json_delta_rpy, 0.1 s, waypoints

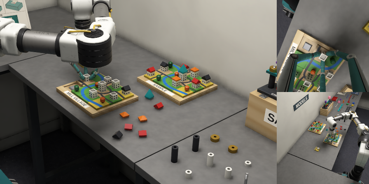R 437 -213 46, 1 -2 -100, 100 0 1, 23, tips 0 -15 199, 16 10 200, -16 9 200. Base. Camera -401 -1537 833, 56 67 -48, 77 -63 1

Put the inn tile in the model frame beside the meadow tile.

{"arm": {"position": {"x": 1.0, "y": 0.9, "z": 11.9}, "grip": 0.16, "thumb": {"thumb_x": 0.0, "thumb_y": -3.1, "thumb_z": -0.5}, "index": {"index_x": 2.4, "index_y": 1.2, "index_z": -0.6}, "middle": {"middle_x": -2.4, "middle_y": 1.2, "middle_z": -0.7}}, "base": {"forward": 0.0, "left": 0.4, "turn_left": 0.0}}
